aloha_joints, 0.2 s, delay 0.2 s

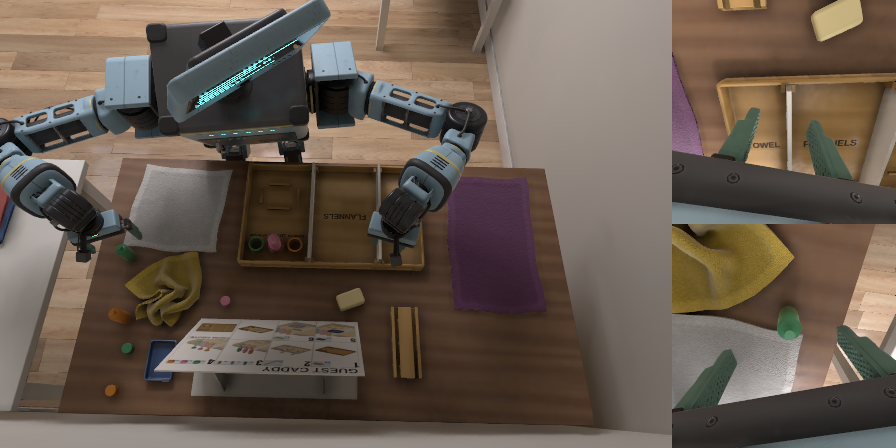R joints 110 81 -71 131 96 -98 37, 367 -361 117, -1 1 -100, 22 -97 -1, 110. L joints 128 65 -85 111 98 -101 25, 463 340 163, -1 0 -100, -38 -93 1, 52. Torso joints 372. Base. Camera 816 160 1157, -39 5 -92, 11 99 1
[2.228, 1.130, -1.475, 1.931, 1.717, -1.760, 0.431, 0.47, 1.917, 1.413, -1.239, 2.285, 1.670, -1.712, 0.648, 1.00, 0.372, 0.000, 0.000, 0.000]

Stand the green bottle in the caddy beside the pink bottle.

[2.228, 1.130, -1.475, 1.931, 1.717, -1.760, 0.431, 0.47, 1.899, 1.421, -1.245, 2.280, 1.652, -1.694, 0.631, 0.64, 0.372, 0.000, 0.000, 0.000]
